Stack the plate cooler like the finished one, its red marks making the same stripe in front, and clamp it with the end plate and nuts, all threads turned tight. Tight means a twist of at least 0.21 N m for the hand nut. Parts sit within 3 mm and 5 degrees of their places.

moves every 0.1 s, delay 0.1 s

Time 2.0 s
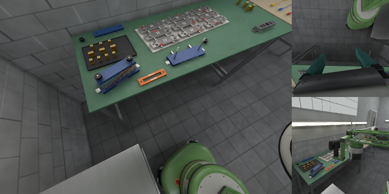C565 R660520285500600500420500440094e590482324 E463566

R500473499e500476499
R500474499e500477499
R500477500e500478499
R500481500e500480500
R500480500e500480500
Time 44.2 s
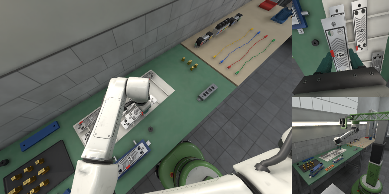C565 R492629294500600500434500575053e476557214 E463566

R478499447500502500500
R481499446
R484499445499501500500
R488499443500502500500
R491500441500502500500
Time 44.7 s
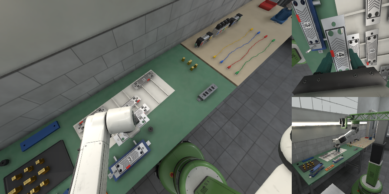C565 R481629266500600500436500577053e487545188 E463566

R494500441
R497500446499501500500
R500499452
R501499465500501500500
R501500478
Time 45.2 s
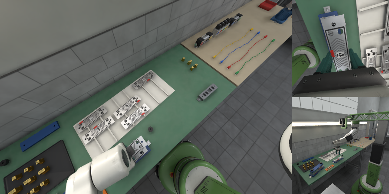C565 R478629237500600500438500578053e506534169 E463566

R500500491
hold
R500499500
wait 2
R501500500500501500500
R501502500
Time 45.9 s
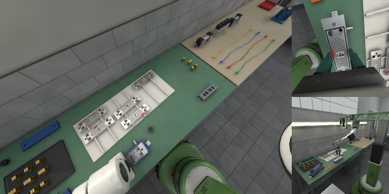C565 R478629232500600500439500579053e510532166 E463566

R500504501
R500505501
R501506500
R501506500
R500505500
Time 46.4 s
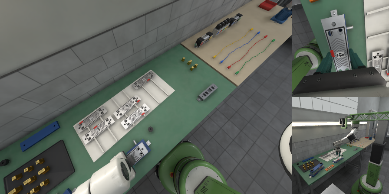C565 R478632232500600500439500579053e510534166 E463566

R500505500
R500505500
R500505500
R500505500
R500506500
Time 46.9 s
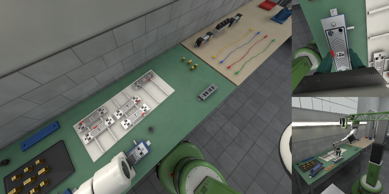C565 R478635232500600500439500579053e510536167 E463566

R500506500
R500505500
R500503500
hold
hold
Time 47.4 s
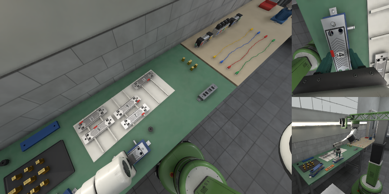C565 R478638232500600500439500579053e509538167 E463566

hold
R500503500
R500508500
R500516500
R501520500
R500518500
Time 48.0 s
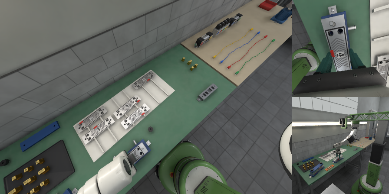C565 R478643232500600500439500579053e509540168 E463566

R500512500500500501513
R500506500
R500502500500500500500
hold
hold
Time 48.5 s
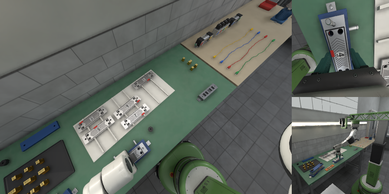C565 R478647232500600500439500579066e509544169 E463566

hold
R501499500
hold
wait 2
R500494500500500500504
R499488500500499500500
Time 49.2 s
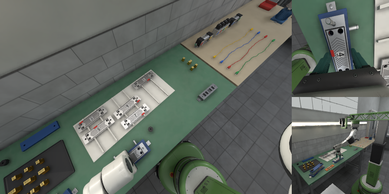C565 R478647232500600500439500579066e509544169 E463566

R496487502500494500500
R493490506500487500500
R487495512500475500500
R480498516500463500500
R474500519500454500500
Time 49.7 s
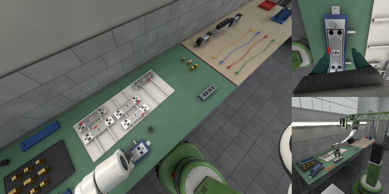C565 R474642235500600500420500560070e509544169 E463566

R472500522500449500500
R471500523500446500500
R471500523500446500500
R470499522500446500500
R470499522500446500500e486522526
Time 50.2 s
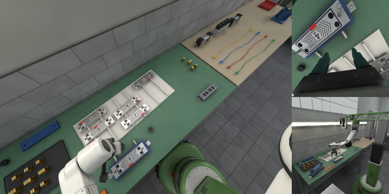C565 R459642246500600500404500471070e504559179 E463566

R471500522500446501500e486520527
R471500523499446501500e486520529
R471500523500446500500e486518531
R470500523500446500500e486515531
R470500522500446501500e486513532
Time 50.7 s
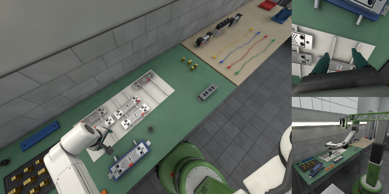C565 R443642258501600500471500404070e497570194 E463566

R471500522500446501500e486511532
R473499520500450501500e486507530
R477500518500456500500e487505527
R483501513500468500500e491503520
R489502508500480501500e495502513
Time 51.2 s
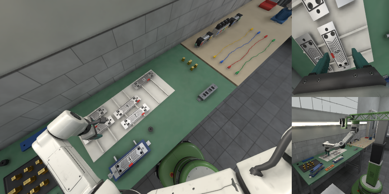C565 R430642269501600500555500417070e489574210 E463566

R495501504500490501500
hold
hold
hold
R500503500
R500508500
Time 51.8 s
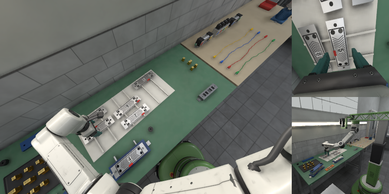C565 R428643270500600500566500425070e488575214 E463566

R501514500
R501518500500499500474
R500516501
R500511501
R500505500
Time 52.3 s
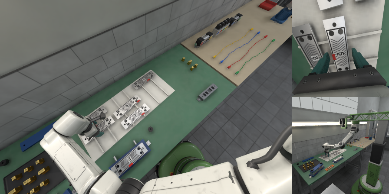C565 R428650270500600500566500425070e489578216 E463566

hold
hold
hold
hold
hold
R500493500
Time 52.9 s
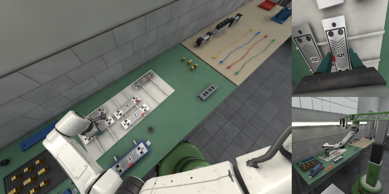C565 R428651270500600500566500425054e489578217 E463566

R500484499500501500500
R503471497500506500500e497489487
R507461494500513500500e497485480
R514458489500526500500e501484474
R521463485500537500500e505484469
